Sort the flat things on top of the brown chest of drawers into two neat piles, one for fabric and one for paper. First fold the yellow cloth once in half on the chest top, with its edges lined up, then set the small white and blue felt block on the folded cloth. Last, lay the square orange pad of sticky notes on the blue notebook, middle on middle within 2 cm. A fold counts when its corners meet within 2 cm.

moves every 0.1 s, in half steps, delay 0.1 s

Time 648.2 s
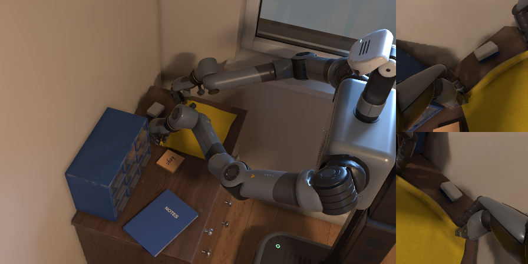C550 R489843580500600500403500526000t516534625i524550625m506550626r487548621e602783572 L471843531502600503593500464001t516465624i524448626m506448626r487452621e534780441

R538452487502502506500t507545478i498477489m500489493 L539454484500500506500t505463483i498523490m500512493
R552444479502502510500 L552446479502498510500t506460479i498525488m500513493
R558444478502502510500 L560444477503498512500t506460479m500513493
R561446479502504510500t507542478i498476488m500487493 L562446477503500512500i498525488m500513493
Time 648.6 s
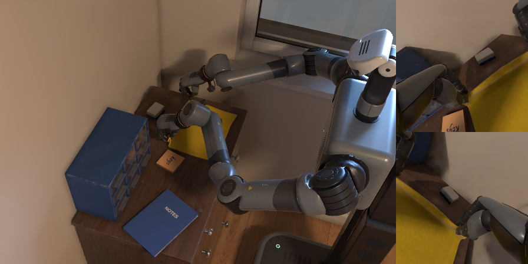C550 R499832576494600502404494527000t516537625i524550625m506552626r487548621e616780576 L481832527494600505593507465000t516464624i524449625m506449625r487452621e532785429

R566454477503504512500 L565454475503500512500t506460479
R571466473503504514500t507542477 L573466472503498514500
R575488471504504516500e587492497 L577488471502496516500
R577512472503506518500m500486492 L577514471504496520500t506460479
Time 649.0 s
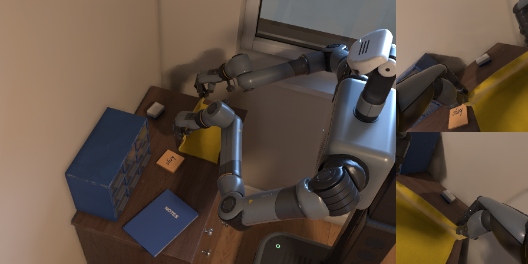C550 R512824571485599504406484530000t516538624i524551625m506552626r487548621e629779578 L494824523485599508592517466000t516464624i524449625m506449625r487452621e533789422

R572530475503506518500 L570530476504498520500i498525487
R558538478503504514500 L556536479502498516500
R541536485504502509500 L541536485502498510500m500514492
R529530490503502507500 L529532490501498508500
